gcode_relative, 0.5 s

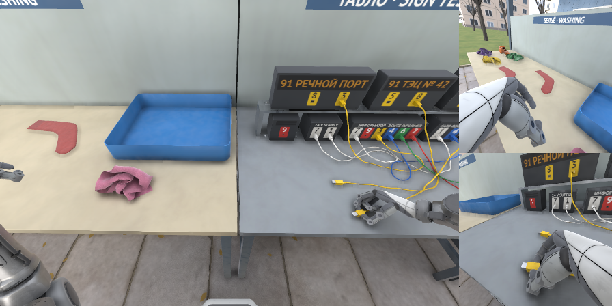R 437 -446 823, -11 63 -77, 99 17 0, 4, tips 17 35 121, 20 62 123, 7 47 73, -11 43 65. L 446 561 1046, 58 -28 -77, -43 -90 0, 15, tips 16 -28 122, 18 -73 124, 7 -47 80, -11 -44 71. Base. Head 0 46. Camera 132 0 1435, 70 0 -72, 0 -100 0

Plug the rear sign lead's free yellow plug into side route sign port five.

T1 G91 G1 X0.6 Y-1.3 Z21.8 A-0.1 B0.3 C-0.2 S0.0
T1 M100 (thumb) 0.1 -1.4 0.7
T1 M100 (index) 0.0 1.2 1.3
T1 M100 (middle) 0.0 0.6 -4.6
T1 M100 (ring) 0.0 2.2 -4.7
T2 G91 G1 X0.5 Y-0.6 Z0.1 A0.0 B0.0 C0.0 S15.3
